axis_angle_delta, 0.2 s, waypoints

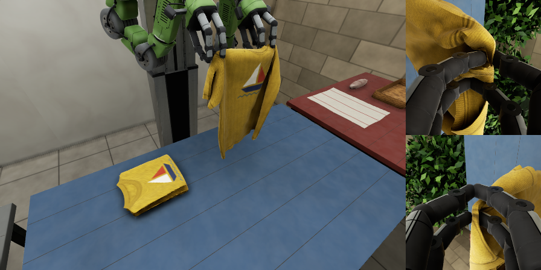R 439 -106 450, 71 0 -71, -71 1 -71, 0, tips 18 -4 147, 18 5 148, -18 8 148, -18 -8 149. L 434 76 438, 71 0 -71, 71 0 71, 0, tips 19 22 145, 18 6 142, -18 -7 148, -18 2 147. Base. Camera 846 -389 612, -63 40 -67, 51 86 2

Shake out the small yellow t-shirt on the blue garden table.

right position: -2.9 -1.2 -0.4; rotation: 0.76 0.35 -0.54 0.7; thumb: 0.0 3.0 -2.0; index: 0.0 -4.4 -3.5; middle: 0.0 -4.7 -3.5; ring: 0.0 4.6 -3.5
left position: -3.0 -1.2 -0.3; rotation: 0.25 0.26 0.93 0.7; gripper: 0.0; thumb: -0.1 -2.4 -1.1; index: 0.0 2.9 -2.4; middle: 0.0 4.4 -3.4; ring: 0.0 -4.0 -3.2
base: 0.0 0.0 0.0
